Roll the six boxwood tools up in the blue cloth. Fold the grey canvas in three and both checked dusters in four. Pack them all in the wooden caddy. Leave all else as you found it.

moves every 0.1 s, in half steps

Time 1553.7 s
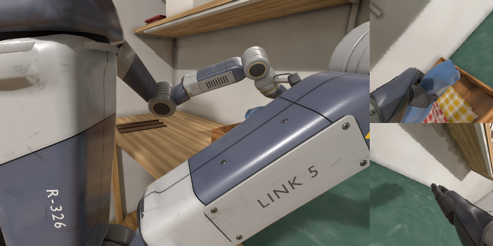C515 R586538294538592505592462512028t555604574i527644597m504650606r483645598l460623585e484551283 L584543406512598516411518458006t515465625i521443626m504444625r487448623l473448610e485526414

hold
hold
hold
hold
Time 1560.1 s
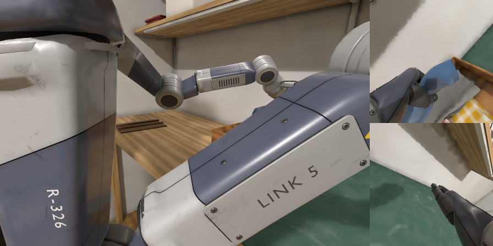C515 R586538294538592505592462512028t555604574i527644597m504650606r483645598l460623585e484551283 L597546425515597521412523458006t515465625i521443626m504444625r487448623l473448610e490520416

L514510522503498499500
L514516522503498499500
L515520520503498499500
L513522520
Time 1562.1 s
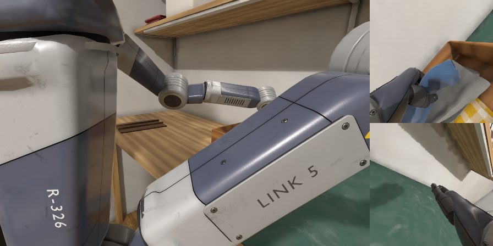C515 R586538294538592505592462512028t555604574i527644597m504650606r483645598l460623585e484551283 L604569433515596524413524458006t515465625i521443626m504444625r487448622l473448610e494519411

hold
hold
hold
hold
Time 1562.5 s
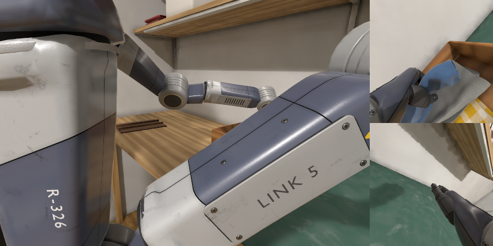C515 R586538294538592505592462512028t555604574i527644597m504650606r483645598l460623585e484551283 L604569433515596524413524458006t515465625i521443626m504444625r487448622l473448610e494519411

hold
Rm500499500
Rm500503496
Rm500504495
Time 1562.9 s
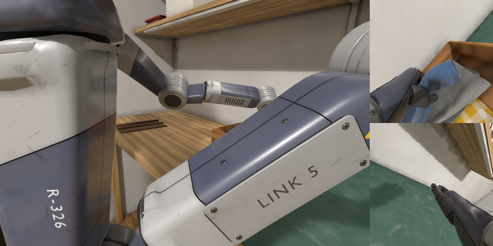C515 R586538294538592505592462512028t555604574i527644597m504649608r483645598l460623585e484551283 L604569433515596524413524458006t515465625i521443626m504444625r487448622l472448610e494519411

hold
hold
hold
Rm500499500
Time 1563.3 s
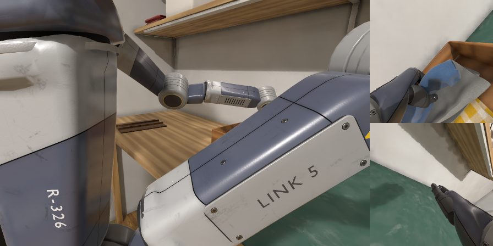C515 R586538294538592505592462512028t555604574i527644597m504650606r483645598l460623585e484551283 L604569433515596524413524458006t515465625i521443626m504444625r487448622l473448610e494519411

Rm500503496
hold
hold
hold
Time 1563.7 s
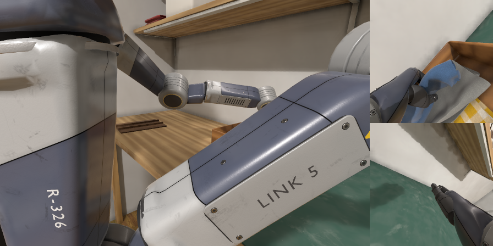C515 R586538294538592505592462512028t555604574i527644597m504650606r483645598l460623585e484551283 L604569433515596524413524458006t515465625i521443626m504444625r487448622l473448610e494519411

hold
hold
hold
hold
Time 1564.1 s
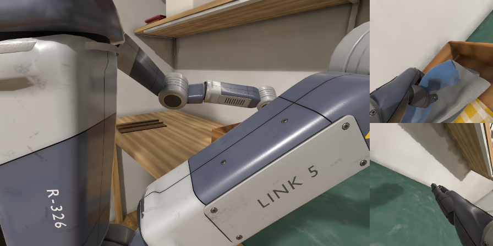C515 R586538294538592505592462512028t555604574i527644597m504650606r483645598l460623585e484551283 L604569433515596524413524458006t515465625i521443626m504444625r487448622l473448610e494519411

hold
hold
hold
hold
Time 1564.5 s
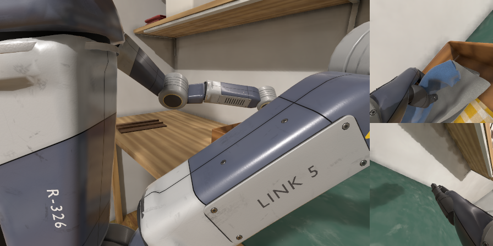C515 R586538294538592505592462512028t555604574i527644597m504650606r483645598l460623585e484551283 L604569433515596524413524458006t515465625i521443626m504444625r487448622l473448610e494519411

hold
hold
hold
hold
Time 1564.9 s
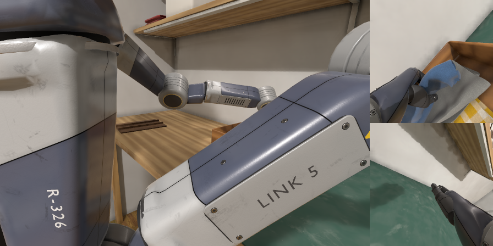C515 R586538294538592505592462512028t555604574i527644597m504650606r483645598l460623585e484551283 L604569433515596524413524458006t515465625i521443626m504444625r487448622l473448610e494519411

hold
hold
hold
hold
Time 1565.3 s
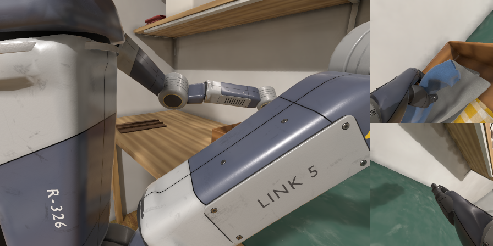C515 R586538294538592505592462512028t555604574i527644597m504650606r483645598l460623585e484551283 L604569433515596524413524458006t515465625i521443626m504444625r487448623l473448610e494519411

hold
hold
hold
hold
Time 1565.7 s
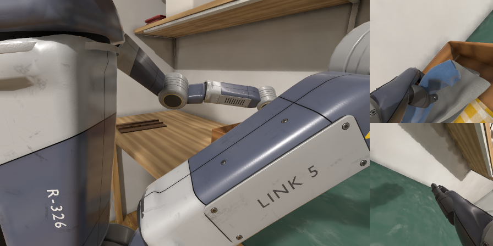C515 R586538294538592505592462512028t555604574i527644597m504650606r483645598l460623585e484551283 L604569433515596524413524458006t515465625i521443626m504444625r487448623l473448610e494519411

hold
hold
hold
hold
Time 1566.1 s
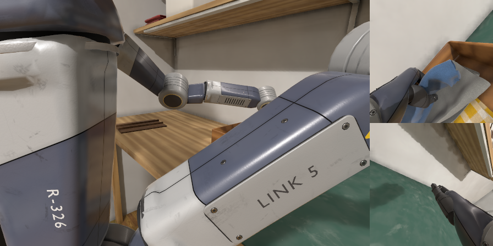C515 R586538294538592505592462512028t555604574i527644597m504650606r483645598l460623585e484551283 L604569433515596524413524458006t515465625i521443626m504444625r487448623l473448610e494519411

hold
hold
hold
hold
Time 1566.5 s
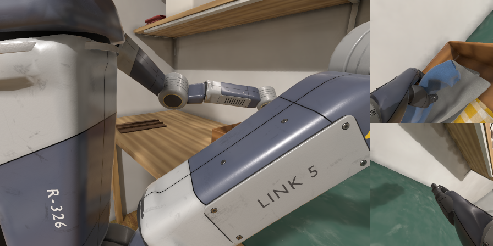C515 R586538294538592505592462512028t555604574i527644597m504650606r483645598l460623585e484551283 L604569433515596524413524458006t515465625i521443626m504444625r487448623l472448610e494519411

hold
hold
Rm500499500
Rm500503496
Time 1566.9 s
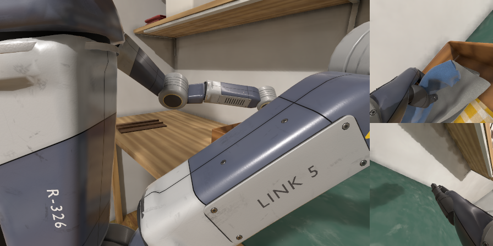C515 R586538294538592505592462512027t555604574i527644597m504648608r483645598l460623585e484551283 L604569433515596524413524458006t515465625i521443626m504444625r487448623l473448610e494519411

Rm500504495
hold
hold
hold
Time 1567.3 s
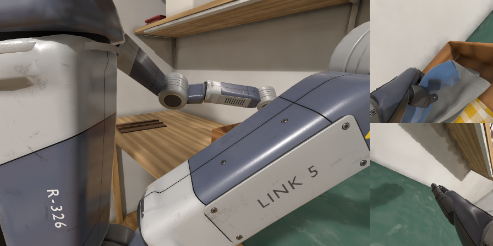C515 R586538294538592505592462512028t555604574i527644597m504650606r483645598l460623585e484551283 L604569433515596524413524458006t515465625i521443626m504444625r487448623l473448610e494519411

Rm500499500
Rm500503496
hold
hold
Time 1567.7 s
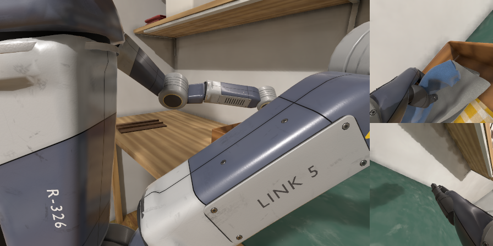C515 R586538294538592505592462512028t555604574i527644597m504650607r483645598l460623585e484551283 L604569433515596524413524458006t515465625i521443626m504444625r487448623l473448610e494519411

hold
L497500501
L497504501
L496506498
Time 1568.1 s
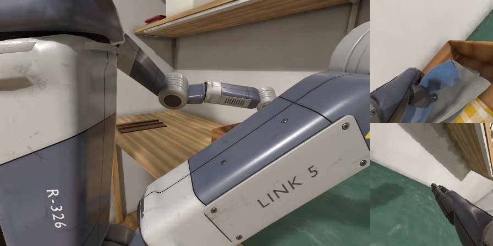C515 R586538294538592505592462512028t555604574i527644597m504650606r483645598l460623585e484551283 L604570433515596524413524458006t515465625i521443626m504444625r487448623l473448610e494519411

L496506498
L498504499
L498502499
Lt500497499i500501500m500499500r500499499l500498500
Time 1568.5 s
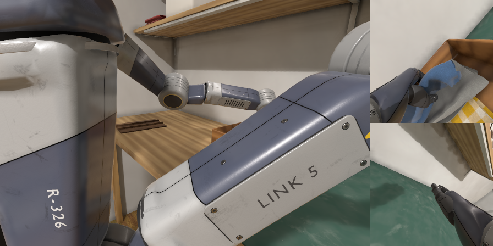C515 R586538294538592505592462512028t555604574i527644597m504650606r483645598l460623585e484551283 L604571433515596524413524458006t515465625i521443626m504444625r487448623l472448610e494519411

Lt500499499i500499500m500497500r500495499l500495500
L497496501497498501500t500503499i500496500m500494500r501493499l500492500
Lt500501499i500498499m500497500r501493500l500492500
Lt499505499i500494499m500495500r500492500l501494499
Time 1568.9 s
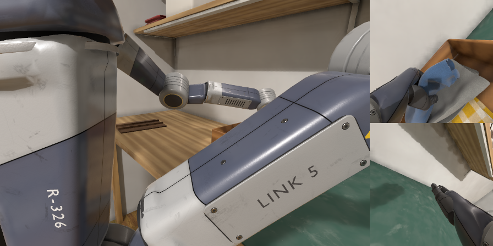C515 R586538294538592505592462512028t555604574i527644597m504650606r483645598l460623585e484551283 L604571433514596523413523457012t515467625i521440626m504440625r488442621l472440610e495519411

L496498498497500501500m500497500l500494499
Lt499506500i500493500m500495500r500494500l500494500
L497498501497500501500t500506500m500496500r500496500l499494500
Lt500506500m500496500r500496500l500496500
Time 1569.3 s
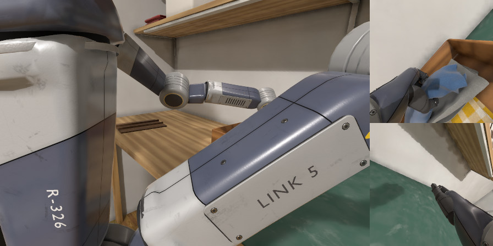C515 R586538294538592505592462512028t555604574i527644597m504650606r483645598l460623585e484551283 L603571433513597521413521456026t515475624i521433625m504434625r488434622l472432609e495518411

L496496498499500502500t500506499i500497500m500496500r500496500l500496500
L496496498497500501500i500498500l500497500
Lt500502500i500497500m500496500r500496500l500496500
L497498501497498501500t500499501l500497500
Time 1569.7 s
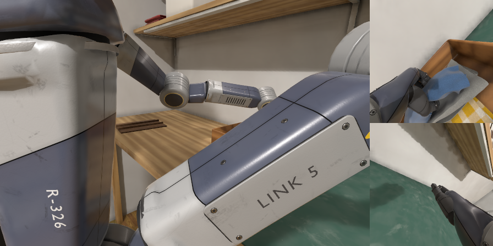C515 R586538294538592505592462512028t555604574i527644597m504650606r483645598l460623585e484551283 L603571433513597520413520456034t515479624i521430625m504430625r487429622l472428609e495518411

Lt500501501i500496500m500496500r500496500l500496500
L497498501497500501500
L497498501497500501500t500503500i500496500m500496500r500496500l500496500
hold
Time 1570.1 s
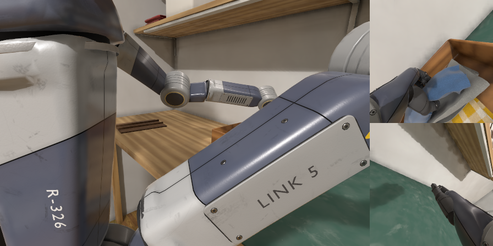C515 R586538294538592505592462512028t555604574i527644597m504650606r483645598l460623585e484551283 L603571433512598518413519455039t515480625i521426625m504427625r487426622l472424609e495517411

L496498498499500502500t500503500i500497500m500497500r500497500l500496500
L496498498497500501500m500497500r500497500
Lt500503500i500497500m500497500r500497500l500497500
L497498501497498501500t500503500i500497500m500497500r500497500l500497500
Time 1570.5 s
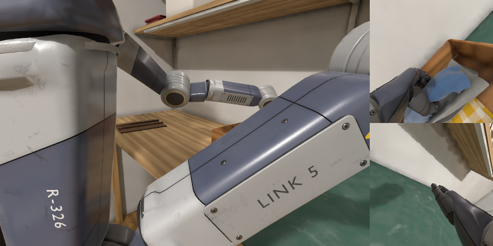C515 R586538294538592505592462512028t555604574i527644597m504650606r483645598l460623585e484551283 L603571433511598517413517454046t515484624i521423625m504422625r487422622l472420609e496517411

Rm500499500 Lt500504500i500497500m500497500r500497500l500497500
Rm500503496 L496498498497500501500i500497500m500497500r500497500l500497500
Rm500504495
hold
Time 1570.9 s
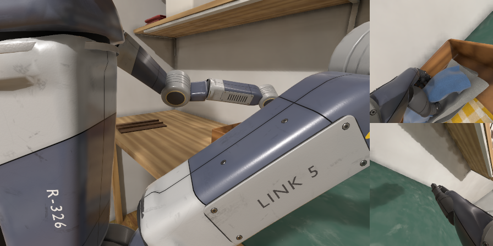C515 R586538294538592505592462512028t555604574i527644597m504649607r483645598l460623585e484551283 L603571433510598515413516454052t515487625i521419625m504419625r487419622l472416609e496517411

hold
hold
Rm500499500 L496496498499500502500t500503500i500497500m500497500r500497500l500497500
Rm500503496 L495494497t500504500
L495492497499500502500t501505500i500495500m500495500r500495500l500496500
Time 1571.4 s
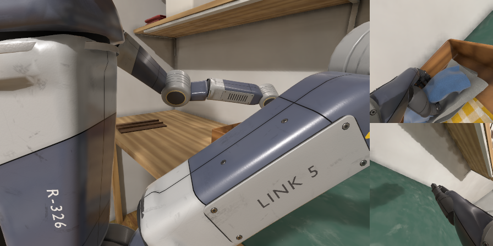C515 R586538294538592505592462512027t555604574i527644597m504648608r483645598l460623585e484551283 L603570432509598515413515454057t514489625i521417625m504417625r487416622l472414609e496517411

L493490497i500497500m500497500r500497500e501494507
L495488497t500505500i500495500m500495500r500495500l501498500
L494488499t500504500l501498500
L495488497t500505500i500495500m500495500r500495500l500496499
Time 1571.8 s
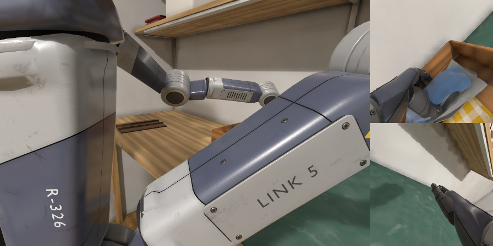C515 R586538294538592505592462512028t555604574i527644597m504650606r483645598l460623585e484550283 L602568432509599514413514454067t515494625i521412625m504412625r487411622l473410609e495516412

L496486498t500504500l500496499
L498484499t500504500i500496500m500496500r500496500l499495498
L498482499t500504500i500496500m500496500r500496500l500496498
L496480500
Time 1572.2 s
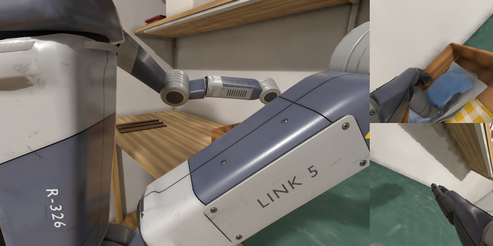C515 R586538294538592505592462512028t555604574i527644597m504650606r483645598l460623585e484550283 L602565432508599514413514454077t515499625i521407625m504407625r487407622l473408608e495516413

L497480501t500503500i500498500m500498500r500498500
L498480499
L498482499r500499500
L498488499
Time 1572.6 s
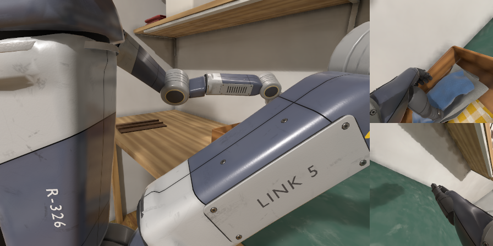C515 R586538294538592505592462512028t555604574i527644597m504650606r483645598l460623585e484550283 L602561432508599514413514454082t515502625i521405625m504405625r487405622l473407608e495516414

hold
hold
L494488499t500504500i500495500m500495500r500495500l499494497
L491476500497500501500t500510499i500491500m500488500r500489500l499491496
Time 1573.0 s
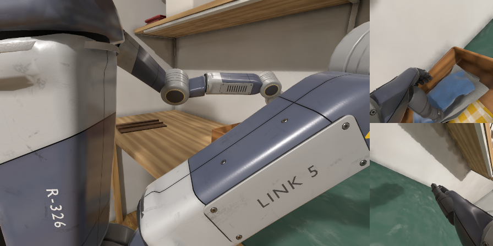C515 R586538294538592505592462512028t555604574i527644597m504650606r483645598l460623585e484550283 L601560432508599514413514454084t515503625i521404625m504404625r487403622l473407608e495516414

L491470500
L489466499i500494499
L487466498497500501500l499495497
L485468499
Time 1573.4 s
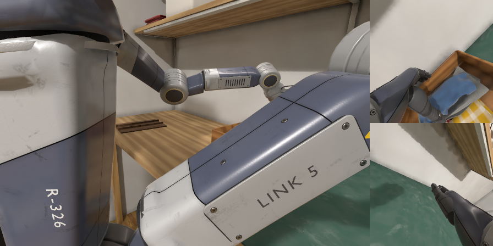C515 R586538294538592505592462512028t555604574i527644597m504650606r483645598l460623585e484550283 L600554432508599513413513453096t515512623i521395624m503394625r487394622l472399604e494516416

L480470499497500501500
L470474501496500503500
L458476500496498503500
L449476500496498503500
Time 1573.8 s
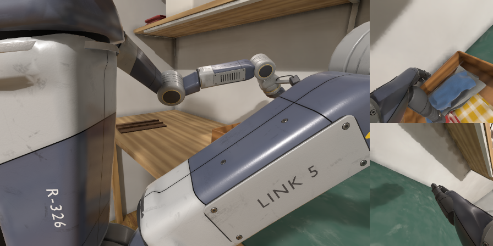C515 R586538294538592505592462512028t555604574i527644597m504650606r483645598l460623585e484550283 L595548431507599511412511453096t515512623i521394624m503393625r487393622l472399604e490518419

L444478502496498503500e468518520
L441480502496498503500
L441484502495498502500
L442486501495498502500
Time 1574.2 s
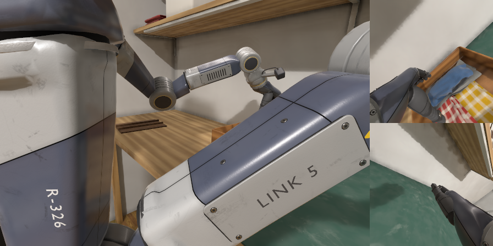C515 R586538294538592505592462512028t555604574i527644597m504650606r483645598l460623585e484551283 L583543432506600508413509451096t515512623i521394624m503393625r487393622l472399604e482523422

L444488502496498503500
L445488502496498503500
L442490505496498503500
Rm500499500 L440490504496498503500
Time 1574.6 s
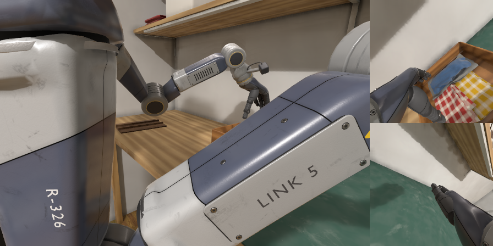C515 R586538294538592505592462512028t555604574i527644597m504650606r483645598l460623585e484551283 L569541432504600505414506449096t515512623i521394624m503393625r487393622l472399604e475528423

Rm500503496 L442490505497498501500
Rm500504495 L444492506497498501500
L448494506497498501500e469512505
L454494504497498501500
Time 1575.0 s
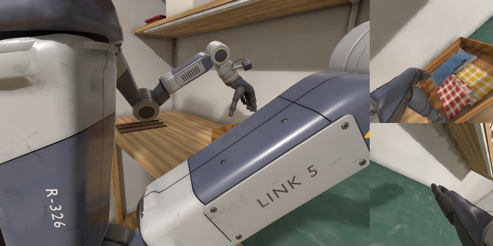C515 R586538294538592505592462512028t555604574i527644597m504650606r483645598l460623585e484551283 L557539434504600503415505448096t515512623i521394624m504393625r487393622l472399604e467532423

L462494504
Rm500499500 L470496501499500502500
Rm500503496
L494500499
